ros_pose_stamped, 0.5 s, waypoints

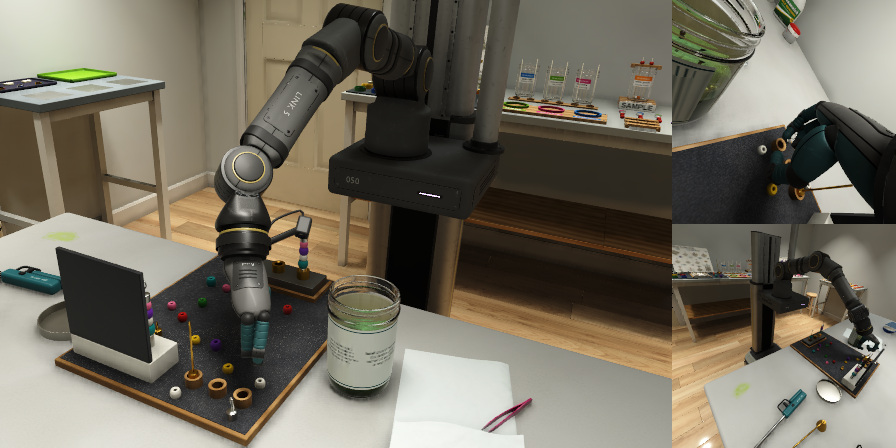R 673 51 795, 4 3 -100, 84 54 5, 11, tips 15 23 91, 15 56 92, 5 37 62. Base. Camera 1128 350 1201, -84 -37 -40, -42 90 4
pose: {position: {x: 0.6727, y: 0.0511, z: 0.7946}, orientation: {x: 0.477, y: 0.879, z: 0.020, w: 0.010}}
gripper: {position: 0.0111}
thumb: {thumb_x: 0.0146, thumb_y: 0.0227, thumb_z: 0.0905}
index: {index_x: 0.0149, index_y: 0.0561, index_z: 0.0919}
middle: {middle_x: 0.0049, middle_y: 0.0365, middle_z: 0.0621}
base: {forward: 0.0000, left: 0.0000, turn_left: 0.000}

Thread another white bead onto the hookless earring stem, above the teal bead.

pose: {position: {x: 0.6790, y: 0.0568, z: 0.7685}, orientation: {x: 0.467, y: 0.884, z: 0.021, w: 0.013}}
gripper: {position: 0.0103}
thumb: {thumb_x: 0.0147, thumb_y: 0.0219, thumb_z: 0.0906}
index: {index_x: 0.0149, index_y: 0.0561, index_z: 0.0918}
middle: {middle_x: 0.0049, middle_y: 0.0366, middle_z: 0.0622}
base: {forward: -0.0002, left: 0.0001, turn_left: 0.000}
